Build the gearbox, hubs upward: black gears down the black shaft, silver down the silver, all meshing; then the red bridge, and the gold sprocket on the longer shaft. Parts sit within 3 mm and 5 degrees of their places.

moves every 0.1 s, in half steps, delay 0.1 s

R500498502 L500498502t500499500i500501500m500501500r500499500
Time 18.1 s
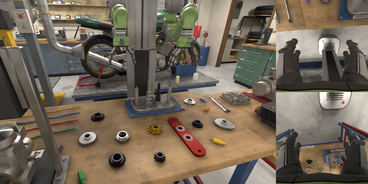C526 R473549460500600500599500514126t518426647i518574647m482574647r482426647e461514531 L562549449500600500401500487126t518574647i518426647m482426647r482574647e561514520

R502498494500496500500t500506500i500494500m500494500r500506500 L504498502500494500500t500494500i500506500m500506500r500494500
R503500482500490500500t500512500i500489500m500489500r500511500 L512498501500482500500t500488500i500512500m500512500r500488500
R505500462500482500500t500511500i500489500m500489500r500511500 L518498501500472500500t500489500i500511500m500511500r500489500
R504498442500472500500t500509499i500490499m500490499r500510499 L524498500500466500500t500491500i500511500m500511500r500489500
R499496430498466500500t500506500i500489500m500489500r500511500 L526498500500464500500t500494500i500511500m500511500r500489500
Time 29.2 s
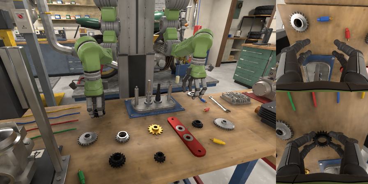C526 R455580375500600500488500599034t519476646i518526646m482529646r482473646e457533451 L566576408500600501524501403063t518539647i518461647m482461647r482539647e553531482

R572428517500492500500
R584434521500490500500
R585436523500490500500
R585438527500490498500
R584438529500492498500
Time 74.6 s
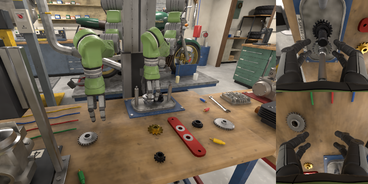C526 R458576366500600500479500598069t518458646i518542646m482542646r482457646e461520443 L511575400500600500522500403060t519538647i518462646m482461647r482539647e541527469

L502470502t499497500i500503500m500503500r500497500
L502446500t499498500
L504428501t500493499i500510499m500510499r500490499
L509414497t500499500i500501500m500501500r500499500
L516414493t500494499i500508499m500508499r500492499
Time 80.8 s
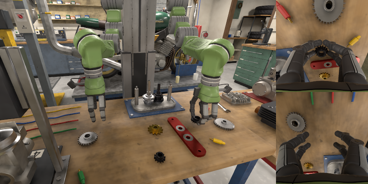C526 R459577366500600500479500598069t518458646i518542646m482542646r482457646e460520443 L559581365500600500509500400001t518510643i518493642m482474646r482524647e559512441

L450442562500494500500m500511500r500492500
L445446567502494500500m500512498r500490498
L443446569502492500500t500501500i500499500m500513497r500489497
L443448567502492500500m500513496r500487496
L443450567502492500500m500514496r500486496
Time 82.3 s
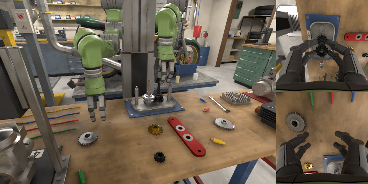C526 R459576366500600500479500598069t518458646i518542646m482542646r482457646e461520443 L526555403501600500524500403021t518519647i518481647m482476648r482524648e547517473

L501500504m500524490r500476490
Lm500525490r500475490
Lm500526490r500475490
Lr500477491
L502500502
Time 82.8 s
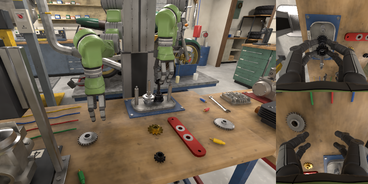C526 R458576366500600500479500598069t518458646i518542646m482542646r482457646e461520443 L526556403500600501524500403021t518519647i518481647m482478647r482523647e547517473

L500510502m500525491r500476491
L500520500m500525490r500475490
L500536500r500474489
L502546502r500472489
L502540502m500525490r500472489
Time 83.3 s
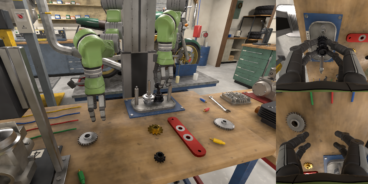C526 R458576366500600500479500598069t518458646i518542646m482542646r482457646e461520443 L526562403501600501524501403021t518519647i518481647m482480646r482523648e547520473

L502528500498498502500m500525490r500471488
L502522502m500525490r500471488
L501520504
L502518502m500527489r500472487
L502512502
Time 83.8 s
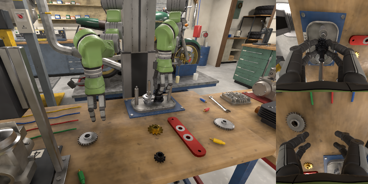C526 R459576366500600500479500598069t518458646i518542646m482542646r482457646e461520443 L526569403500600500525500403021t518519647i518481647m482479647r482521647e548525475

L501512504r500472487
Lm500528488r500471487e499474504
hold
Lm500529488
Lt500503500i500497500m500527488r500473487
Lt500509500i500491500m500521490r500479489
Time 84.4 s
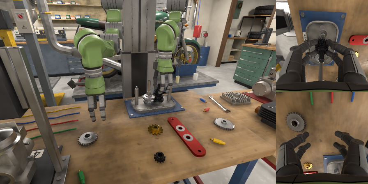C526 R459576366500600500479500598069t518458646i518542646m482542646r482457646e461520443 L526569403499600499525500403021t518519647i518481647m482479647r482521647e548526475

Lt500512500i500487500m500515492r500485491
Li500490500m500513493r500487492
Lt500505500m500511494r500488493
Lm500510495r500490495
Lm500508497r500491497
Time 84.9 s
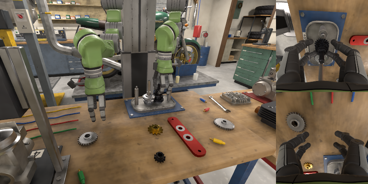C526 R458576366500600500479500598069t518458646i518542646m482542646r482457646e461520443 L526570403499600500525500403047t518531647i518469647m482478644r482522643e548526475

Lm500506498r500493498
Lm500505499r500495499
Lm500503500r500497500
Lm500501501r500499501
Lm500499502r500500502
Lm500497502r500502502
Lm500495502r500504502
Lm500493502r500507502
Lm500493502r500508503
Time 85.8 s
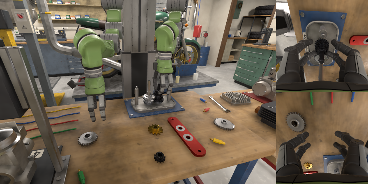C526 R459576366500600500479500598069t518458646i518542646m482542646r482457646e461520443 L526570403499600500525500403047t518532647i518468647m482475645r482523645e548526475

R499498492 L500492502m500494501r500507502
R495496481 L502474502
R489492457 L507452505m500498500r500502500
R485492434 L515436507
R484490422e496482455 L535442510e511452508
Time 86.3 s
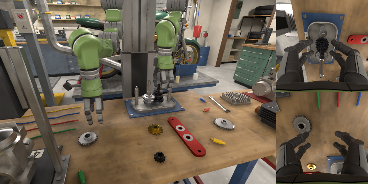C526 R457576359500600500479500598069t518458646i518542646m482542646r482457646e460518438 L527563404500600500525500403047t518532647i518468647m482468647r482532647e548524475

R484492420e495494462 L560462519e522456522
R487494437 L581482527e529474534
R491496460502502500500 L594496531502502498500
R497500481 L600504534
R501508496 L601510535
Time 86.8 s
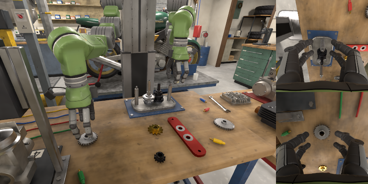C526 R453575343500600501480499598069t518458646i518542646m482542646r482457646e458512420 L545556409500600500525500403047t518532647i518468647m482468647r482532647e554515482

R500506502 L600512532
R502502502 L598514532
R502502502 L594514529
L586512528500502500500
L565510522
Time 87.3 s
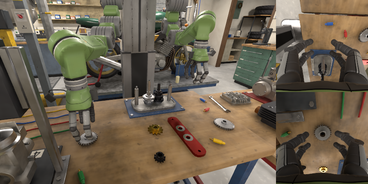C526 R453577342500600500480500598069t518458646i518542646m482542646r482457646e458512420 L571560417499600500524501403047t518532647i518468647m482468647r482532647e560516490

L542506516
L521502510
hold
hold
hold
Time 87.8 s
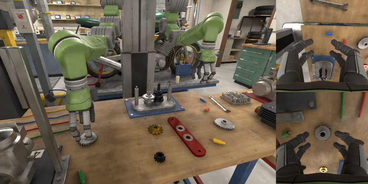C526 R453577342500600500480500598069t518458646i518542646m482542646r482457646e458512420 L579561419499600501523501403047t518532647i518468647m482468647r482532647e561517492

hold
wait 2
R501498504
hold
hold
R501510504
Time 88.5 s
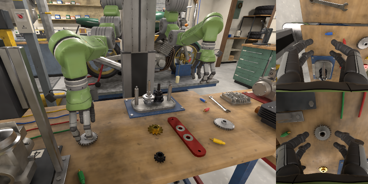C526 R454577343500600500480500598069t518458646i518542646m482542646r482457646e458512420 L579561419500600501524501403047t518532647i518468647m482468647r482532647e561517492

R501524506
R501538506
R499546504
R501538504
R499524504
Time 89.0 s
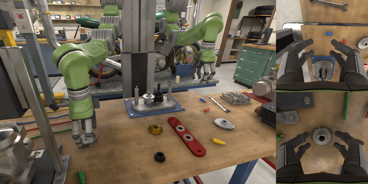C526 R454586343500600501480499598069t518458646i518542646m482542646r482457646e458514420 L579561419500600501524501403047t518532647i518468647m482468647r482532647e561517492

R500510502
Rr500500501
hold
Rt500503500i500497500m500497500r500503500 L500500500
Rt500509500i500491500m500491500r500509500
Rt500512500i500488500m500488500r500512500
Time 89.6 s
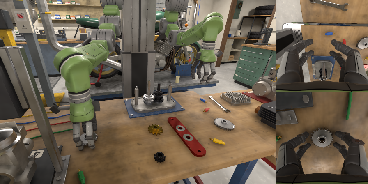C526 R454587343500600500480500598069t518458646i518543646m482542646r482457646e458515420 L579561419500600500524501403047t518532647i518468647m482468647r482532647e561517492

Rt500511500i500488500m500488500r500512500
Rt501500500i500499500m500499500r500501500
Rt500505499i500492499m500492499r500505499
Rt500512497i500483497m500483496r500512497
R501504504t500516496i500479495m500479495r500518496
Rt500516496i500480496r500516497
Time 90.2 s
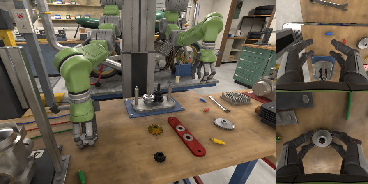C526 R454587343500600500480500598053t519466646i518535646m482533646r482468646e458515420 L579561419500600501524501403047t518532647i518468647m482468647r482532647e561517492

Rt500518496i500478495m500479495r500517496
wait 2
R501492504
R504476509
R519454520
R534438537
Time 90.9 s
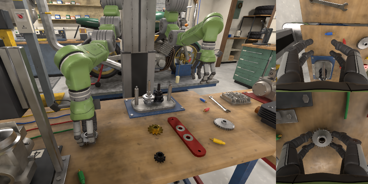C526 R454585344500600500480500598051t519467646i518534646m482531646r482469646e458515421 L579561419500600501524501403047t518532647i518468647m482468647r482532647e561517492

R551436554500498500500
R564444564
R569452567
R569454567502498500500
R569456567
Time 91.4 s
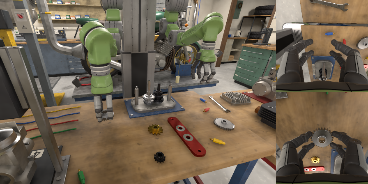C526 R469570359500600499479501598051t519467646i518534646m482531646r482469646e464519434 L579561419500600501524501403047t518532647i518468647m482468647r482532647e561517492

R571456570502498498500
R571454570502496498500
R569454569
R571454570
R571456570502498500500
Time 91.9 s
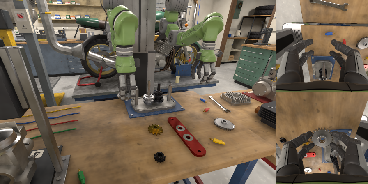C526 R487559377500600500477500597051t519467646i518534646m482531646r482469646e469519448 L579561419500600501524501403047t518532647i518468647m482468647r482532647e561517492

R571458570
R569462569
R567468569500498498500
R562478564
R546490547502498500500t499517496i501478496m501479495r501517497
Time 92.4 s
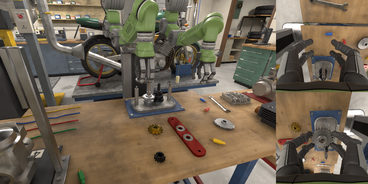C526 R505550394500600499476501597051t519467646i518534646m482531646r482469646e473515459 L579561419500600501524501403047t518532647i518468647m482468647r482532647e561517492

R529498530i501478496m501479495r501517497
R514504515i501478495m501479495r501517497
R503504505i501478495m501479495r501517496
R498502502i501478495m501479495r501517496
R498500502i501478495m501479495r501517496
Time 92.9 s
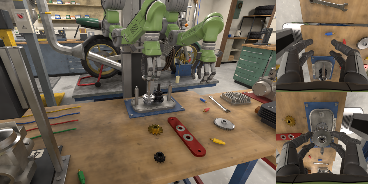C526 R511550400500600500475500597051t518467646i518534646m482531646r482469646e474515462 L579561419500600501524501403047t518532647i518468647m482468647r482532647e561517492

Ri501478494m501479494r501517496
R500498502i501478494m501479494r501517496
Ri501478495m501479494r501517496
Ri501479495m501479494r501517496
Ri501479495m501479494r501517496
Ri501479495m501479494r501517496
R498498502i501479495m501479494r501517496
Ri501479495m501479494r501517496
Ri501479495m501479494r501517496
Ri501479495m501479494r501517496
Ri501478495m501479494r502517496
Ri501478495m501479494r502517496
R500504502500498500500i502479495m502479494r502517496
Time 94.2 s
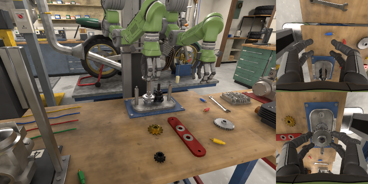C526 R511551399500600500475500597051t518467646i518534646m482531646r482469646e474515462 L579561419500600501524501403047t518532647i518468647m482468647r482532647e561517492

R500512502i502479495m502479494r502517496
R500528502500498500500i502478495m502479494r502517496e497516506
R500546502i502478494m502479494r502517496e494520509
R500554502i502478494m502479494r502517496
R498552502i502479495m502479494r502517496
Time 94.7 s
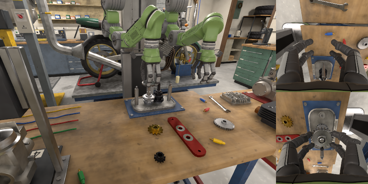C526 R511559399500600501474499596051t518467646i518534646m482531646r482469646e474518462 L579561419500600501523501403047t518532647i518468647m482468647r482532647e561517492

R498540502i502479495m502479494r502517496
R500528502i502479495m502479494r502517496
R500520502i502478495m502479494r502517496
R499518504i502478495m502479494r502517496
R498514502i502479495m502479494r502517496
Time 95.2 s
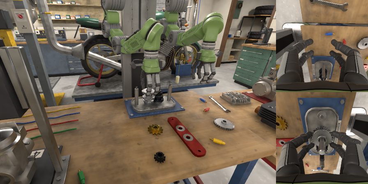C526 R511568399500600501474499596051t518467646i518534646m482531646r482469646e473524463 L579561419500600501524501403047t518532647i518468647m482468647r482532647e561517492

R500510502i502479494m502479494r502517496
R500506502i502478494m502479494r502517496
Ri502478495m502479494r502517496
Ri502479495m502479494r502517496
Ri502479495m502479494r502517496
Ri502479495m502479494r502517496
R500500502t500509499i501489498m501489498r501509499
Rt500499500i500499500m500499500r500501500
Ri500501500m500501500r500499500
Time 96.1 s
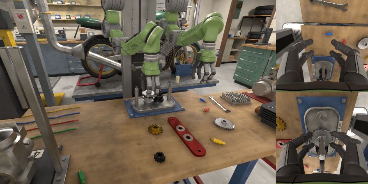C526 R511570399500600500474500596053t518466647i518534647m482532647r482468647e473526464 L579561419500600501524501403047t518532647i518468647m482468647r482532647e561517492

Rt500499500i500501500m500501500r500499500
Rt500499500i500502500m500502500r500498500
Rt500498500i500502500m500502500r500498500
Rt500493500i500507500m500509500r500491500
Rt500492500i500508500m500510500r500490500
Rt500496500i500504500m500506500r500494500
R498498502t499500500m500501500r500499500
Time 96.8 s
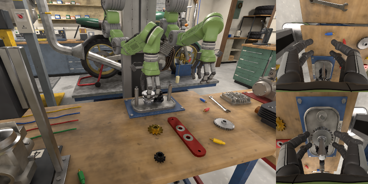C526 R511571399500600501474499596067t519458647i518541647m482540647r482460647e473526464 L579561419500600501524501403047t518532647i518468647m482468647r482532647e561517492

Rt500502500i500499500
hold
Ri500499500
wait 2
R500484502
R500466502t500503500i500497500m500497500r500503500
R500438498500496500500t500508500i500492500m500492500r500508500
